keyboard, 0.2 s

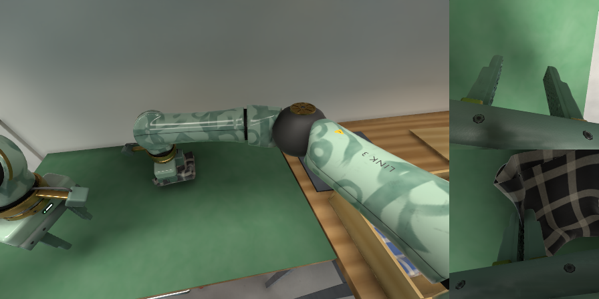R -158 449 317, -4 99 11, -22 -12 97, 3. L -312 380 137, -1 100 0, -20 0 -98, 49. Base. Head -10 46. Camera 492, 0 72 69, 100 0 0

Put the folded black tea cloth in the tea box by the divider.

R> d1 r11 w3 k1 x3
